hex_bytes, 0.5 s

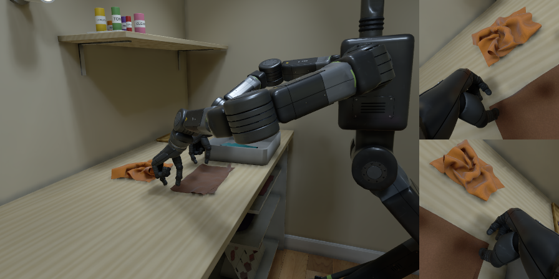R -42 366 1150, 8 99 -8, -92 10 37, 18, tips 15 23 124, 15 70 126, 7 43 74, -10 40 65, -21 39 59. L -132 364 929, 11 99 2, 92 -10 -38, 18, tips 15 -24 124, 15 -70 125, 7 -44 72, -10 -40 66, -21 -39 59. Base. Camera 1191, 0 24 97, 100 2 0

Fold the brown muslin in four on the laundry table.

80882676E77380E7F9D038008008008008008008008008008008008007FB7FF80E80B7CF77E86D7EF7F5D2280080080080080080080180B8198008008007FD7FD80D800800800
